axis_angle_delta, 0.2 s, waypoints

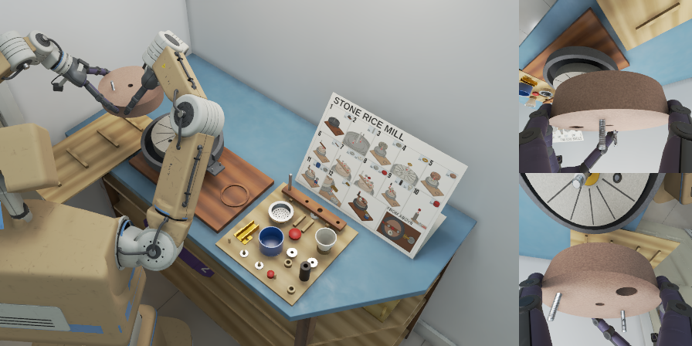R 526 -148 271, 21 47 -86, -90 44 2, 126, tips 0 -85 141, 0 73 147. L 535 -54 271, 20 -62 -76, 95 32 -1, 126, tips 0 84 142, 0 -76 146. Base. Camera -542 -542 1229, 64 4 -77, 7 -100 0

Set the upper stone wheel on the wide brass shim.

right position: -0.1 1.1 0.6; rotation: 0.12 -0.84 0.52 1.7; thumb: 0.0 4.4 1.1; index: 0.0 -5.2 0.5
left position: -0.3 -1.1 0.7; rotation: -0.52 -0.73 -0.45 1.4; thumb: 0.0 -4.3 1.1; index: 0.0 5.5 0.6
base: 0.2 0.0 -6.1
